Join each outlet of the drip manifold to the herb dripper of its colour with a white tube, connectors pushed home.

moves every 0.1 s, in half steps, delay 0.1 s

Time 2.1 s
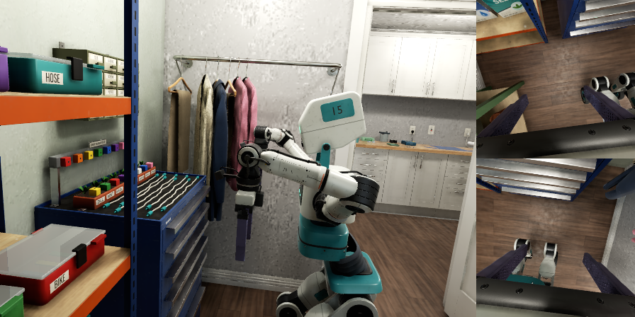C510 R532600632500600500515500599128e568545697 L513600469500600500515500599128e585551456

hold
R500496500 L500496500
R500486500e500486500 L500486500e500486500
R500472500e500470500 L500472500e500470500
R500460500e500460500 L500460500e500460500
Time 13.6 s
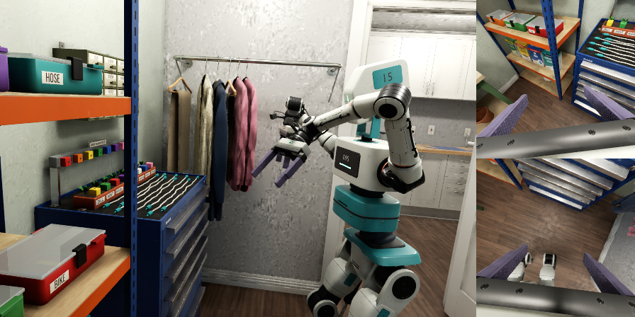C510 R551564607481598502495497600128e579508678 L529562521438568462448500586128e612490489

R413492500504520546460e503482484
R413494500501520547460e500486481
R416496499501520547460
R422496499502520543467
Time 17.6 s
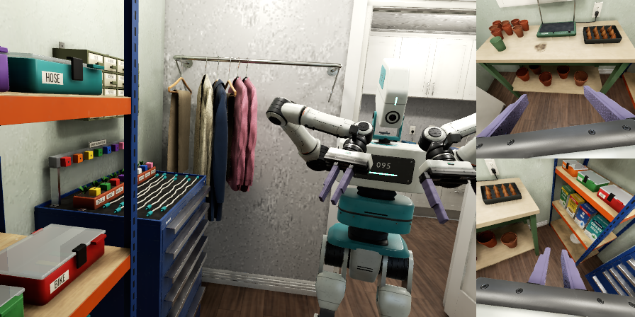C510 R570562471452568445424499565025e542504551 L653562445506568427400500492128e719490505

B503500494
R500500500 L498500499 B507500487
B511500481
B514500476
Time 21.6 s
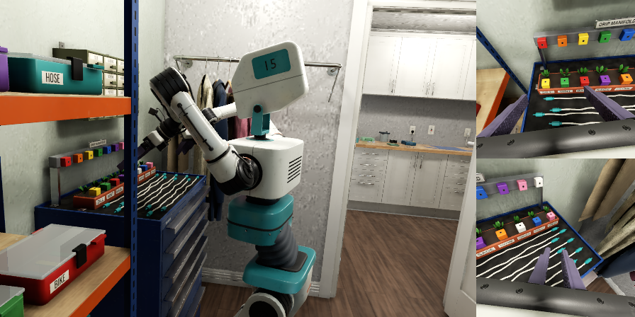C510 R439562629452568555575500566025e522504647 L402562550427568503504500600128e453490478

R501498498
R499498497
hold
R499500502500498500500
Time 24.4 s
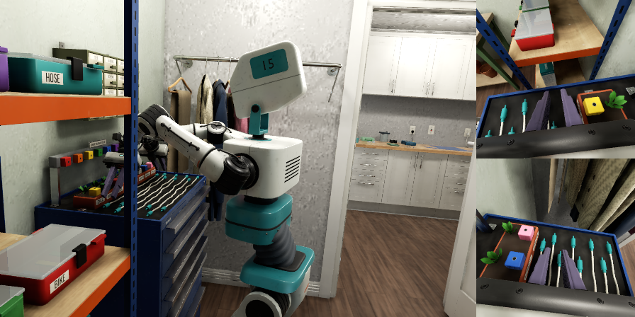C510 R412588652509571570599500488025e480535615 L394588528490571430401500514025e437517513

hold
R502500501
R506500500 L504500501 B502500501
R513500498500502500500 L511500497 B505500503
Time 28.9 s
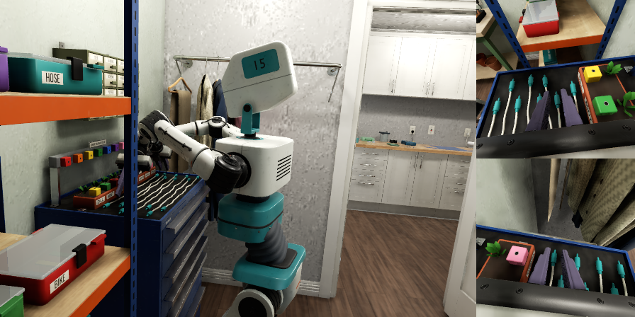C510 R413593669507570571600500490025e480530636 L400593545493570429400500510025e434523527

R500528500 L500528500e500510506
R500520500 L500522500
R500510500 L500512500
hold
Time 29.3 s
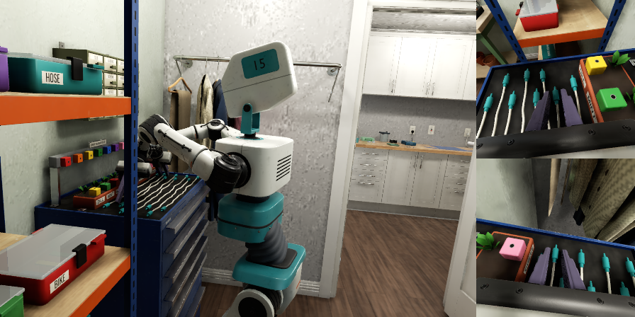C510 R413599669507570571600500491025e479533636 L400599545493570429401500510025e434525528

hold
R500504500498500499475 L500504500500500500475
hold
hold
hold
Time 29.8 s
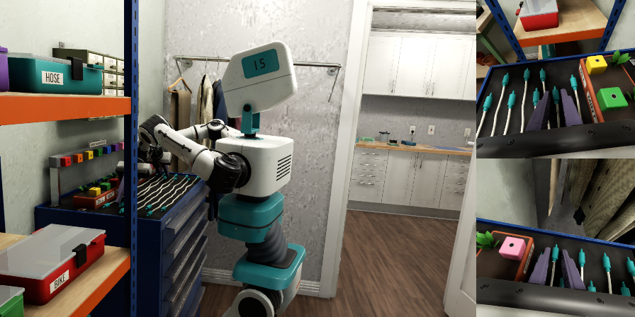C510 R413599669506571571600500491025e479534636 L400599545493570429400500510025e434526528

hold
hold
hold
hold
R499486497500496500500 L497484501508496503500
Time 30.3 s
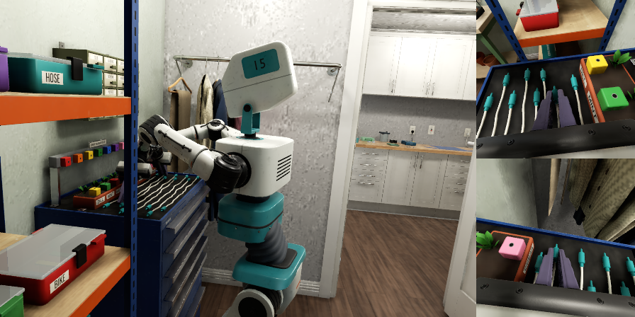C510 R413599669506571571600500491011e479534636 L401599545493570429400500510012e434526528

R499466496500492500500 L498464506515492507500
R499446491499482502500 L503450511523484512500
R501440485497470501500 L504448518530478518500
R499432478497462501500 L504446525535476520500
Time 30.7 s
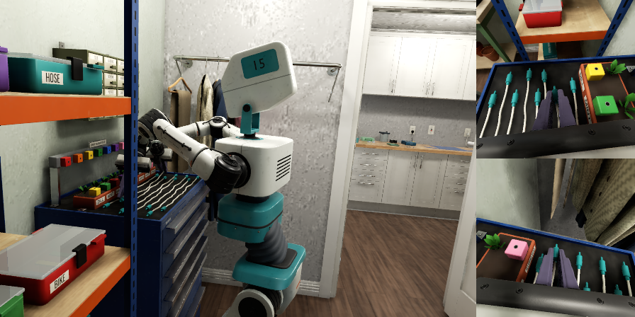C510 R412591667498571571600501501011e485525641 L400592546493578438400492501012e434516521

R496428473497458501500 L504448531539474522500
R496428469497456501500 L503452535541472522500
R494430466497454501500 L503456541539474522500e519450456
R490434461497454501500 L499460546539474522500
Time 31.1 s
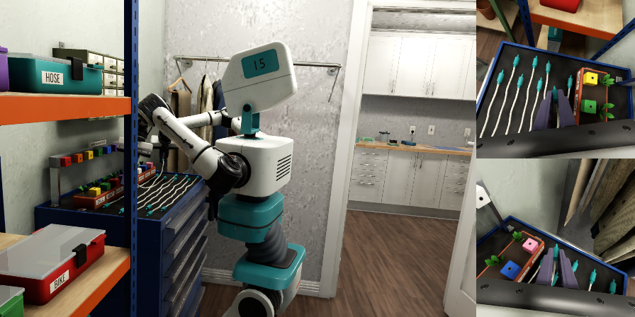C510 R412576661475572565594502534011e498515648 L401581554489592462405479477011e437504509

R485438457497456501500 L496464549539474523500
R477446450499456504500 L491470552539474522500
R467454447499454504500 L487476552539474522500
R462464445497454501500 L483480556539474523500
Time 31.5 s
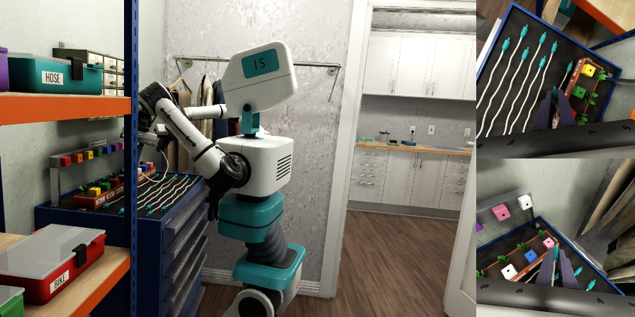C510 R407563651453571552577505564011e506511652 L400573564478597487416474452011e440498502

R458470442497454501500 L483482556539474523500
R454478442497454503500 L482484555541474522500
R450484443497454503500e495508503 L477486556541474522500
R444490445499456504500 L477488556539474523500e508494496
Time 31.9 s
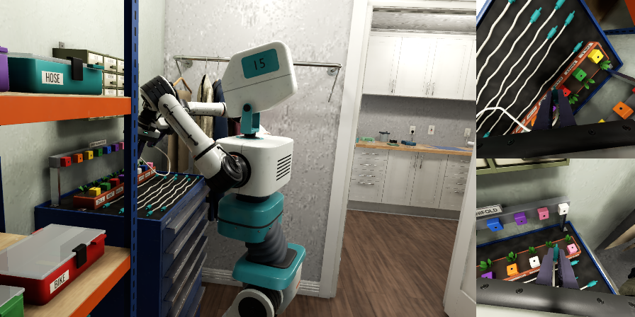C510 R398557638437572531550507586011e506513653 L396569577462592509433479429011e444494500

R441496451499456504500 L477488556539474523500e507496504
R441508469497458501500 L474492552539474522500e503500509
R443518487497464501500 L471496547537476521500e494508513
R446524499499478502500 L469514536528482516500e482520515
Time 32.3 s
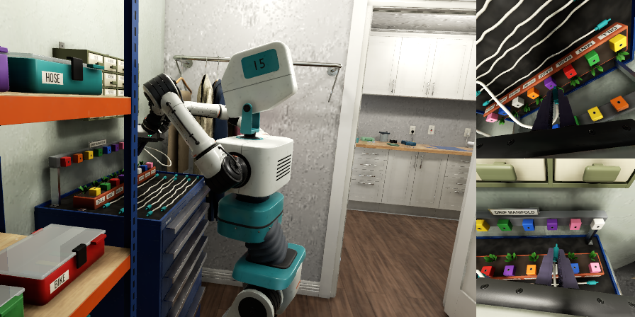C510 R385557630430571509521509597011e500519653 L391567588444579525451492413011e444494501

R450522504501490503500 L467526523520486511500e475528513
R459514503 L476534509511492506500e470530507
R470508502 L489532503e478522503
R485502501 L496518501
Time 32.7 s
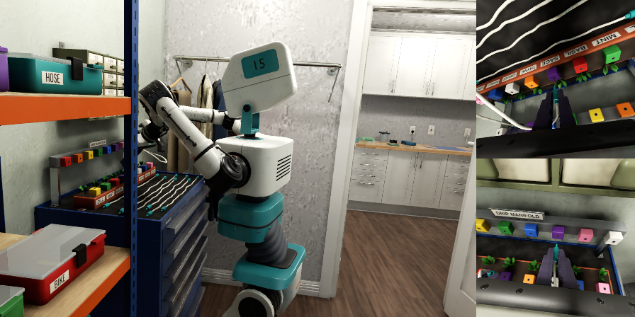C510 R376561630429571503513509599011e495522650 L385572593436572529459500409011e440499503

L500506500
hold
hold
hold
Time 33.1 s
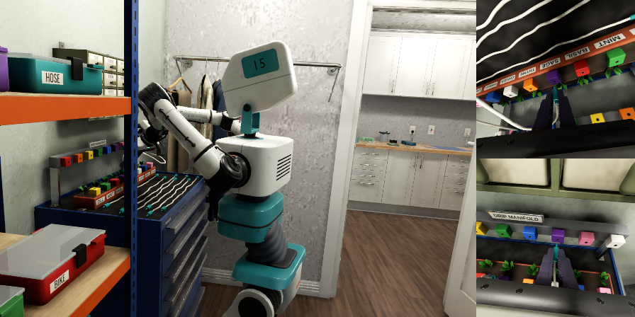C510 R374561631429570503513509599011e493523649 L385575593436571529459500409011e438500503

R491500501 L498508499
R484500503 L498516499
R484500503 L498518499
R486500504 L498514499
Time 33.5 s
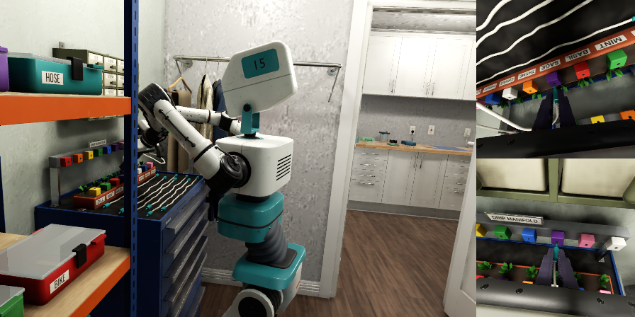C510 R371561631429570503513509599011e491524647 L385577593436571529459500409011e438501504

R487498502 L501512498
R484498503499500502500 L501518498
R475500504501500504500 L499534497497500495500e484522503
R466500506501500509500 L497552495492500491500e472538503
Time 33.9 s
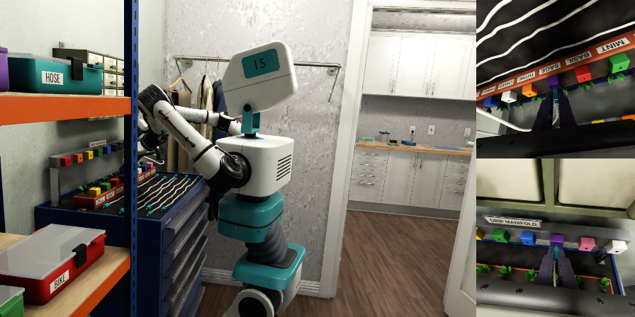C510 R369561631429571503513509599011e489525645 L385580593436571529459500409011e436503504

R461500508501500511500 L496560492493500489500e473538504
R454500510501500511500 L496566492494498487500
R457500509 L496564492
R460500507
